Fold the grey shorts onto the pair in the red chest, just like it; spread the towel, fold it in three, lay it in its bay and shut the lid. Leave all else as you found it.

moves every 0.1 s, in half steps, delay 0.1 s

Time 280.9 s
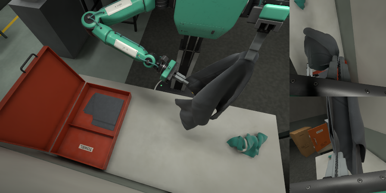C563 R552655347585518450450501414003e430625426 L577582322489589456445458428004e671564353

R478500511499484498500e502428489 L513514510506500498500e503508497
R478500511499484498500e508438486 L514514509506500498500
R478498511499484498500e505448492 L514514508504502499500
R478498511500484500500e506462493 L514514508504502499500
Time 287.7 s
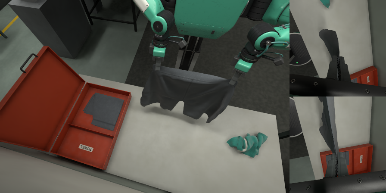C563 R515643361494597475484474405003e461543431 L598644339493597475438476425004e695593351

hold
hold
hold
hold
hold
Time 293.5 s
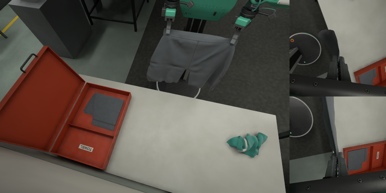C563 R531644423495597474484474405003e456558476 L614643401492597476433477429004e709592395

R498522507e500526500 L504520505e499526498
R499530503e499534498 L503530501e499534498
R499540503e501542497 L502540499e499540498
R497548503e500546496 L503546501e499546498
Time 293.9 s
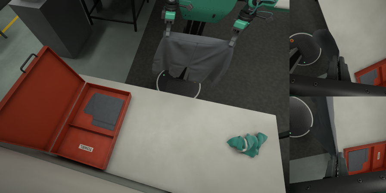C563 R531648423495596474484474405003e456563476 L614648402492597476433476429004e709597395

R498550505e500546494 L503548503e499546498
R500546504e500544494 L503544503e499544498
R500542504e501542497 L503540503e500542500
R498540505e500542500 L503538503e500542500
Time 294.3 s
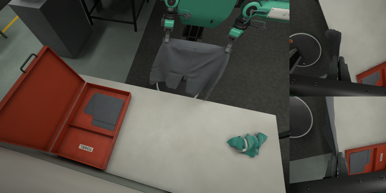C563 R531661423494597474484474405003e456575475 L614661401492597476433476429004e709609395

R498538505e499542498 L503538501e500542500
R499536503e499540498 L503536501e500540500
R499540503e501540497 L504536500e500540500
R500538504e500540500 L505536502e500540500
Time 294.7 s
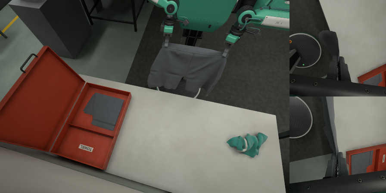C563 R531668423494597474484474405003e456582475 L614669401492597476433476429004e709616394

R500540504e499542498 L503538503e500540500
R498538505e500542500 L503536503e500540500
R497540503e500542500 L503538501e499540498
R497538503e500542500 L503536501e500540500
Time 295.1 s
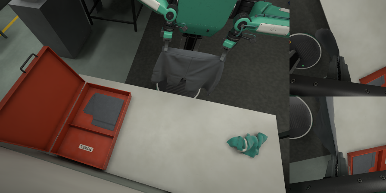C563 R531679423494596474484474405003e456593475 L614679401492597476433476429004e709627395

R499540503e499542498 L503538501e500540500
R500540504e499542498 L503538503e500542500
R500540504e499542498 L503538503e499542498
R498538505e500540500 L503538501e500540500
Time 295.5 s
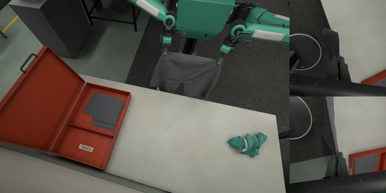C563 R531688423494597474484474405003e456602475 L614688401492597476433476429004e709636395

R497538503e500540500 L503536501e500540500
R499538503e499542498 L503536503e500540500
R500540504e501542497 L503538503e500542500
R500540504e500542500 L504538500e500542500
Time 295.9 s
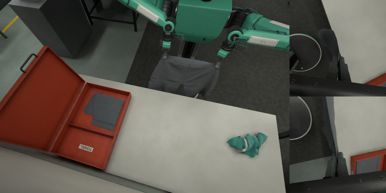C563 R531697423494597474484474405003e456611475 L614697401492597476433476429004e709645395

R497540503e500544500 L504540500e500542500
R497538503e500542500 L503536501e500540500
R498532505e501538502 L503530503e498536501
R500522504e500532506 L503520503e499528503
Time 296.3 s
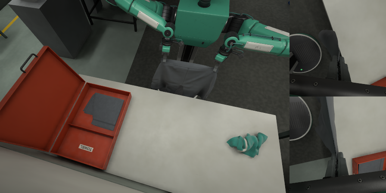C563 R531705423494597474484474405003e456618475 L614705401492597476433476429004e709652395

R499512503e501520504 L503510501e500518500
L503502501e499508498
Le499500498
hold
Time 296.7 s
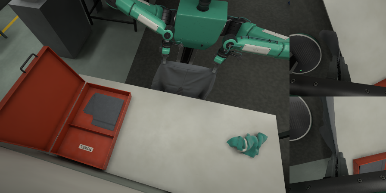C563 R531708423495596474484474405003e456623476 L614708401492597476433476429004e709656395

hold
hold
hold
R497506499498500501500 L503504497
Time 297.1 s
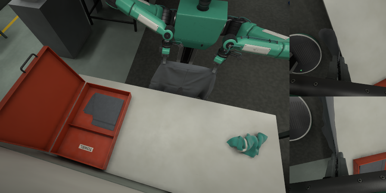C563 R531708423495597474484474405003e456623476 L614708401492597476433476429004e709656395

R495512493496500501500 L500510489496498500500
R492520486496500501500 L499518481494496500500
R490526480494502502500 L498524477492496501500
R488534475491502504500 L497530471491494504500
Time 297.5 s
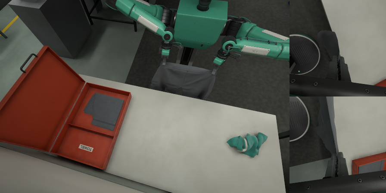C563 R530711421494596472484472406003e456624474 L614711399492596473434475429004e709658394

R486538469489502504500e498528467 L497536465489492504500
R487540466489502504500e489544461 L496540463488492503500
R484542465489502504500e490544463 L495538461488494503500
R482542466489502504500e491546465 L495538461486494503500
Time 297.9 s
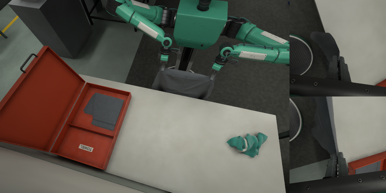C563 R528719414492593465483464408003e455630467 L612719392490594466439468428004e709663393

R483540468489502504500e488554468 L496538463486492503500
R485536472490502506500e492544473 L498532467489492504500
R487530477491502506500 L500526472490494502500
R490522485495502504500 L503520480492494501500
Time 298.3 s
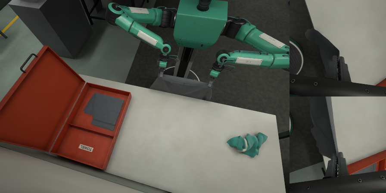C563 R526728405490590457483456412003e453641460 L610728383488590458444459428004e708670391

R490514491497502503500e492526490 L503514486
R490508497 L505506492
hold
hold
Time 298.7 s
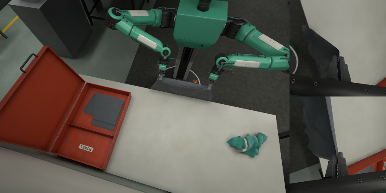C563 R525731402489588455483453413003e452644458 L610731380488589456445457428004e708672391

R495500504
hold
B502500500
B509500500
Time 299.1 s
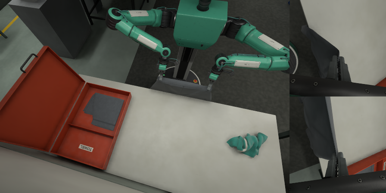C563 R525731402489588455483453413003e452644458 L610731380488589456445456428004e707672391

B519500500
B530500500
B538500500
B545499500
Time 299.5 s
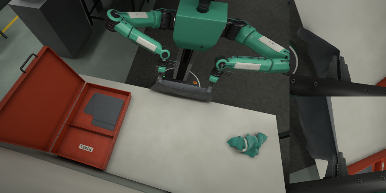C563 R523731395489588454483453413003e450644450 L608731373488589455445456429004e706672383

B550499500
B554500500
B555500499
B554499499
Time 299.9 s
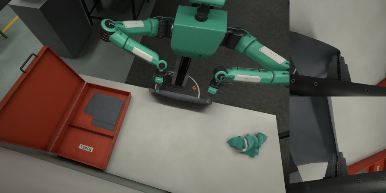C563 R517731374489588455483453413003e445644430 L602731352488589456445457428004e700672362

B552499500
B547500500
B541500500
B533500500
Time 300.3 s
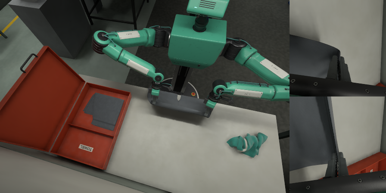C563 R511731349489589455483454413003e438644404 L595731327488589456445457428004e693672336

B524500500
B514500500
hold
hold
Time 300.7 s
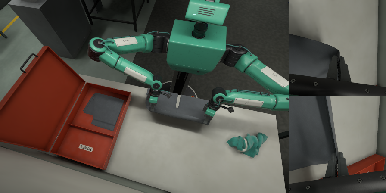C563 R508731341489589455483454413003e436644397 L593731318488589456445457428004e691671329

hold
hold
hold
R500500500500500500500 L500498500500500500500
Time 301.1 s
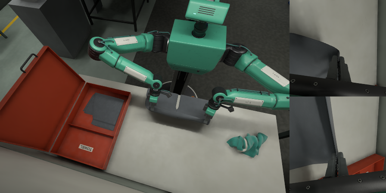C563 R509731341489588455483453413003e436644397 L593731319488589455445456429004e691672330

R500498500 L500498500
R496502495 L502500493
R493510488496500501500 L500506483496498501500
R489516477494502502500 L495512472494496502500
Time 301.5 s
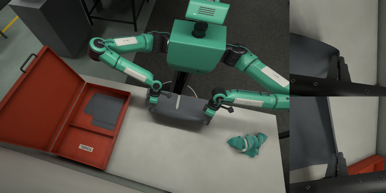C563 R509731340489588454483453414003e436645396 L593732318487589456445456429004e691673329

R485520467494502502500 L494518464493496503500
R484524459493502503500 L491522456493496503500
R484528455491502504500e498540479 L491526450491496504500e490516491
R484530453491500504500e495548483 L491528450491494504500e488516492
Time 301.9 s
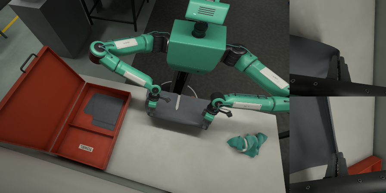C563 R507735333488586450483449416003e436649394 L591736311486587452448452429004e690676329

R482530453493500503500e498542484 L491528450489494504500e489520494
R481530456493502503500e503532481 L492528452489496504500e491522493
R483532457491502504500e503526481 L493528454491496504500e489522494
R484532459491502504500e507528480 L493528454491494504500
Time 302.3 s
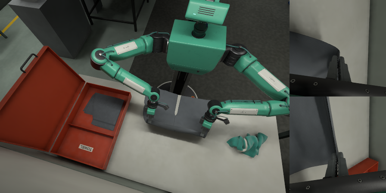C563 R503743321486582444483443420003e436659389 L588743299484582445452445431004e687681327

R483532462491502504500e507528480 L493528455489494504500e492540497
R483532462491502504500e507526480 L492528458489494504500e496556500
R484532463491502504500e508528482 L495530459491494506500e495560504
R484532463491502504500e508530482 L495530459491496506500e498556505
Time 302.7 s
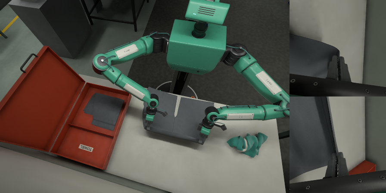C563 R501749312485578440484438423003e437663386 L586749290484579440456440433004e686688326

R486532465493500503500e508530482 L495528459491496504500e493556505
R485534467493500503500e510530481 L493528460491496504500e491556506
R485534467493502503500 L494530462491496506500e490554508
R486534469493502503500 L494530464491494506500e489558511
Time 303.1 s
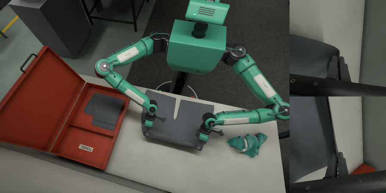C563 R499757303483574434485432428003e440670381 L583757281482574435461434436004e684703328

R486534469493500503500 L495530465491494506500e490558513
R486534469493500503500 L495532465491496506500e488556513
R486536471493500503500 L495532465491496504500e486556514
R487536473493502503500 L494532468491496504500e485556517
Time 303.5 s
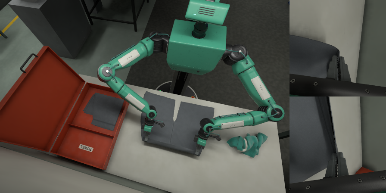C563 R497764296483570431485429431003e441675379 L582764274481571432465430437004e683712330

R488534475493502503500 L495530472491496506500e486554518
R490530480493500503500 L499526475493496505500e486550518
R490524487494500502500 L500520478493496503500e488546518
R492516490 L500514485494496502500e489536515
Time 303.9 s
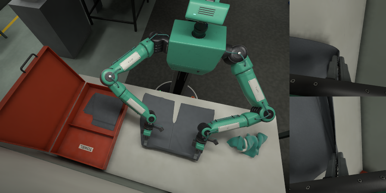C563 R495772290482566427486425436003e444683376 L580772268480566428469426440004e679725335

R493512494499502503500 L501508491e492526512
R495506498 L502502495e496512506
L504500499498498501500e498504501
hold
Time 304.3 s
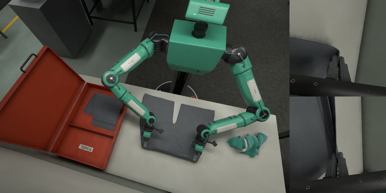C563 R495774288481565426487424437003e445684375 L580774266480565427470425441004e678729337

hold
R494498502504500499500 L503496497504500499500
R494498502510500498500 L503494497509498496500
R494496502516502496500 L505492496513498495500
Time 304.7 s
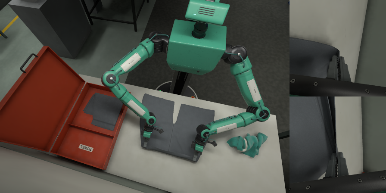C563 R495774288481565427486424436003e445684375 L580774266480566427470425441004e678728336

R493496503520502496500 L506492498519498495500
R493496503526502496500e506478493 L505492496526496494500e492490490
R493496503532502494500e506484493 L505492496529496491500e475476475
R493498503533502491500 L506494498532496489500e471470470
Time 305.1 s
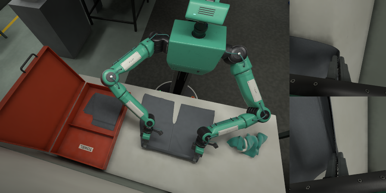C563 R495773288484578439483437424003e446678374 L580773266483578440468438428004e675724332

R493498503533502491500 L507492497532496489500
R493498505534502493500 L508496499532496489500
R493496505534502493500 L506496498532496489500
R493498505534502493500 L506496500533496491500
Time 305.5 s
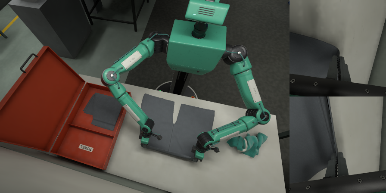C563 R494772288489590457480456413003e449674372 L580772266489590457467456417004e670721329

R494500507534502493500 L506496500533496491500
R494500507531502492500 L508496499531496490500e460482481
R494500507531502492500 L509498501530496488500e459482482
R494502507532500494500 L507498502528496489500
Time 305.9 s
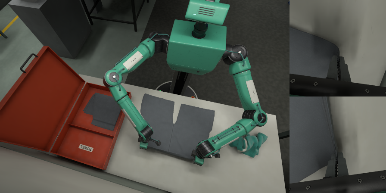C563 R495772288495598480477479405003e452674368 L580772266494598480467480408004e663718325

R493504505530500495500 L506500500528496489500
R493506505528502495500 L508502499529496491500
R491506506528502495500 L507504502529498491500
R494506507529502493500 L509504501528498489500
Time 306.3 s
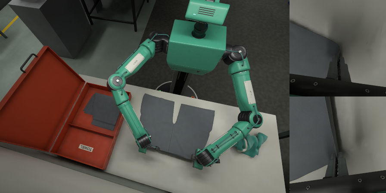C563 R495773289501600505476505403003e459681363 L580773266501600505469505405004e651716322

R494506507529500493500 L509504501528496489500
R492510507530500495500 L507506502528496489500
R493510505528500495500 L507508502528498489500
R494510507525500497500 L508506503524498491500
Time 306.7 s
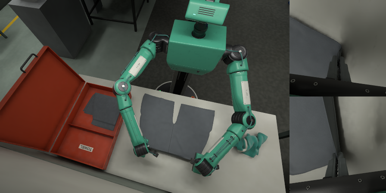C563 R495775289507597524476524406003e465686359 L580775266506597524471524407004e642715320

R494508507520500496500 L508504503519498493500
R494504507516500498500 L509502501514498492500
R494504507513500499500 L507502502510500494500
hold
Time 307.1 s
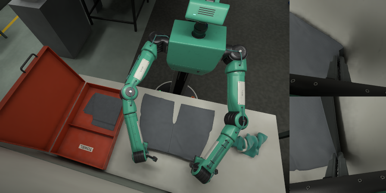C563 R495777289511591539477541412003e476693354 L580776267510591539474540412004e630713320

L510498503501500497500
hold
hold
R493500505501500502532 L507500502499500498531
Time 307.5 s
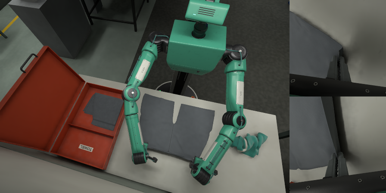C563 R495777289511591541477542412003e476694354 L580777267510591540474541413004e629713320

hold
R496500506500500500500
R500498504
hold
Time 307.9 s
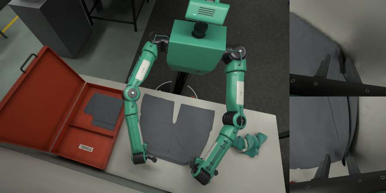C563 R494777290511591541477542412035e476694355 L581777266511591540474541413035e630713320

hold
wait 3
R497498503 L499496503
hold
hold
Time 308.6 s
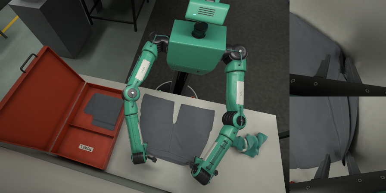C563 R494777290511591541477542412035e476694354 L581777266511591540474542413035e629713320

hold
R500492500 L501494502
R499488498498500501500 L500488500
R500484496 L499484498498502501500
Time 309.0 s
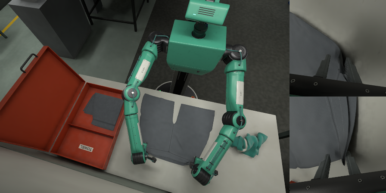C563 R494776289511591541477542412035e476694354 L580776266511591540474542413035e629713320

R498480494496500501500 L499480496
R500474494 L498474494497502503500
R500470494496500500500 L498470494495504504500
R502470495494500500500 L498470494
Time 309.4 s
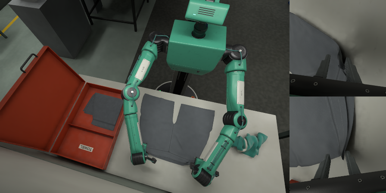C563 R493771287510592538477539411035e475690354 L580771264510592538471539412035e630711319

R500472496494500502500 L499472496496502501500
R501472497496500501500 L497472499494502502500
R504470499496500501500 L499472498494504502500e502482495
R504472500494500500500 L500474500497506503500
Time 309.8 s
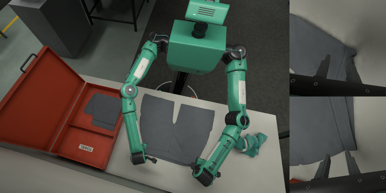C563 R494766286509593535476536410035e474687355 L579766263509593535470536412035e631709318

R505472502494500500500 L501474502498510505500
R507472506496500501500 L501476504496520506500
R507472508496500501500 L501476504497528508500
R510470513494500500500 L500476506497530508500
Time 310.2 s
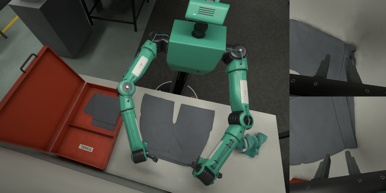C563 R495760286508595531476532408035e469681357 L579760263510595531455532416035e635706317

R514470518494500500500 L502476510497530508500
R516470524496500501500e487470510 L503476512497532508500
R517472528496500501500 L503476512497532510500
R518470529496500501500 L505478513499530509500
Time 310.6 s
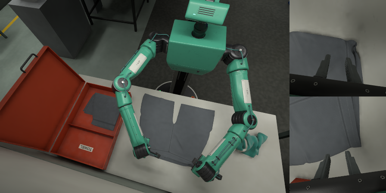C563 R498754290507596528476529407035e465676359 L579756264511596526437527427035e639705317

R521470532496500500500 L504478516498530507500
R522472534494500500500 L502478516497532508500
R523472538494500502503 L502478516497532508503
R524472540496500501500 L503480518497530508500e519490499
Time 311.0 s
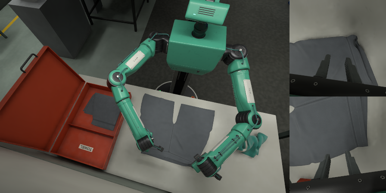C563 R503748298506597523475524406038e458667365 L580751268510597521418520446035e645704317

R524472540496500500500 L505480517497530510500e521490498
R525474542496500500500 L505480517497532510500e523482498
R525474542496500501500 L503480518497532508500e523474498
R525476542496500501500 L503480518497532508500e518478497
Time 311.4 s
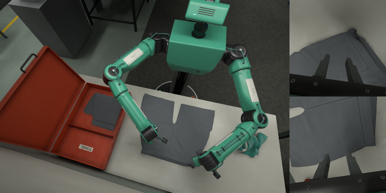C563 R507743305506598520475521405038e454663368 L580747270509598516407514465038e650702317

R527478541496500501500 L504482520497530510500
R526480539496500501500 L503480518497530508500
R525480537496500500503 L503480518497532508503
R523482538496500500500 L500482517497532508500
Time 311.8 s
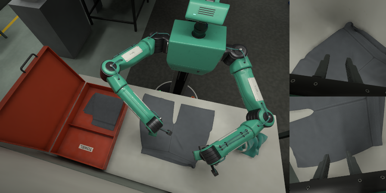C563 R514738315504599516475517405040e451658372 L581743275505599511401506491041e657698317

R523484536494500502500 L502484516498530507500
R521484532e498482507 L502484516498532507500
R521486531498500501500e501484504 L504484516500534504500
R522488530496500500500 L504486516499534503500
